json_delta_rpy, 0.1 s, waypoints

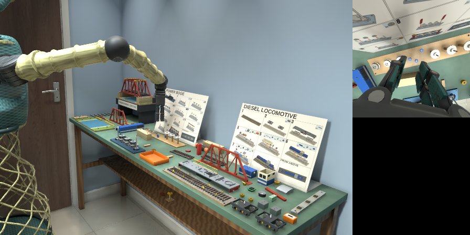R 759 -554 127, -1 1 -100, -72 -70 0, 34. Base. Camera -559 -1681 529, 78 59 -22, 61 -79 3

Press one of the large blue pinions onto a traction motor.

{"arm": {"position": {"x": 10.2, "y": -5.0, "z": -65.3}, "rotation": {"roll": -0.1, "pitch": -0.4, "yaw": 1.5}}, "base": {"forward": 0.1, "left": 0.0, "turn_left": 0.0}}
